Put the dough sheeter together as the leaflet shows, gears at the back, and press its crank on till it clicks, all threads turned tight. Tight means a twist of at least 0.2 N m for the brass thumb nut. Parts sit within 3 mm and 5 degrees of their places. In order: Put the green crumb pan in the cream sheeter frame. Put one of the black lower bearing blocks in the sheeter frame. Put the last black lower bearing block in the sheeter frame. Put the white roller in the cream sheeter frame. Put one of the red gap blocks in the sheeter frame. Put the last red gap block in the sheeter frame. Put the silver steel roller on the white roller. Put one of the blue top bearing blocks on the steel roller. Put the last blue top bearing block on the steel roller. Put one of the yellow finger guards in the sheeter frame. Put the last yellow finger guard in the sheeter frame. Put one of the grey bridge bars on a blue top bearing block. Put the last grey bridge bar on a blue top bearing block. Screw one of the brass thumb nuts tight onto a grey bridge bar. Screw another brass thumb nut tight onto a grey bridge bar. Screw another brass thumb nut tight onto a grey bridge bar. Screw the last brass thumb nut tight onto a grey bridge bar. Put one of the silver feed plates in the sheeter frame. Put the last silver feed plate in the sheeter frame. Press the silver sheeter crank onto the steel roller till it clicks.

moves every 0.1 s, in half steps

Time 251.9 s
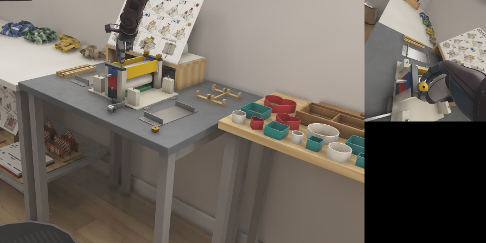C524 R455605626500600500469500595019t512523604i519554605m505554605r492536547l482535543e478512563

hold
hold
hold
R496500500
R498504499499500502500
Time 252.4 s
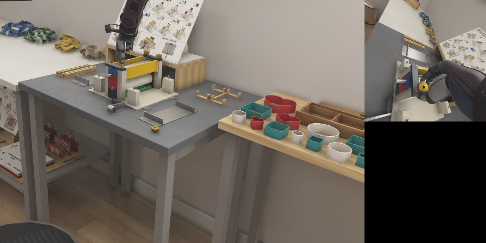C524 R455606626499600500469500595019t512523604i519554605m505554605r492536547l482535543e478512563

R500508500
R499508502
R499508502500500500500t500512497
R497508501
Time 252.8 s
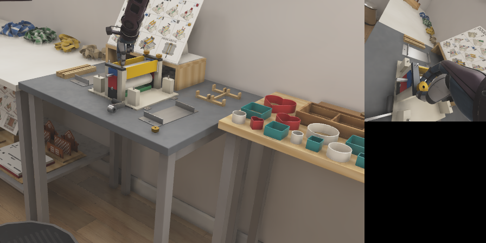C524 R456608626498600500469500595019t512523604i519554605m505554605r492536547l482535543e478513563

R496508500
R497506501
R497504501
hold
